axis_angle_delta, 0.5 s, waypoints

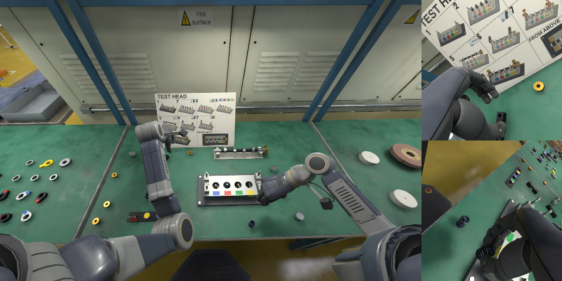R 325 -227 102, 0 0 -100, -15 99 0, 15, tips 15 32 124, 24 62 125, 6 63 125, -10 42 56, -22 41 51. L 570 177 146, 0 -1 -100, -100 -7 0, 38, tips 15 -20 124, 24 -73 126, 6 -73 126, -10 -40 66, -21 -39 59. Base. Camera 111 -3 709, 66 -1 -75, -2 -100 0

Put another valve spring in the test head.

right position: 7.5 7.6 0.9; rotation: 0.00 0.00 -1.00 29.9; gripper: 0.1; thumb: 0.0 0.9 -0.3; index: -0.1 -0.4 -0.1; middle: 0.0 -0.5 -0.2; ring: 0.0 0.0 0.0; little: 0.1 -0.1 0.1
left position: 6.4 10.6 -2.0; rotation: 0.02 -0.03 1.00 5.6; gripper: 3.7; thumb: 0.0 0.0 0.0; index: 0.0 0.0 0.0; middle: 0.0 0.0 0.0; ring: 0.0 0.1 -0.1; little: 0.0 0.0 -0.1
base: 0.0 0.0 0.0
